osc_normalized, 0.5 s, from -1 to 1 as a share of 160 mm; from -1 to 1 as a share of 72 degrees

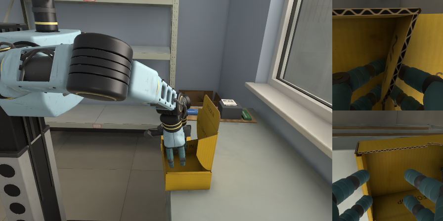R 460 -80 895, 14 21 -97, -5 98 21, 41, tips 18 -29 132, 19 28 132, -19 28 132, -19 -28 131. L 483 108 798, 4 0 -100, -5 100 0, 0, tips 17 6 130, 19 -9 130, -19 -9 131, -19 6 131. Base. Camera 411 -718 1331, 1 92 -38, 100 0 3

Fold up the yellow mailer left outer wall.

[0.073, 0.154, -0.069, -0.076, 0.039, 0.022, -0.07, 0.000, 0.000, 0.000, 0.000, 0.000, 0.000, 0.000, 0.000, 0.000, 0.000, 0.000, 0.000, -0.001, 0.074, 0.331, -0.013, -0.001, 0.008, -0.07, 0.006, 0.191, 0.009, 0.000, -0.192, 0.008, 0.000, -0.184, 0.003, 0.000, 0.194, 0.002, 0.000, 0.000, 0.000]
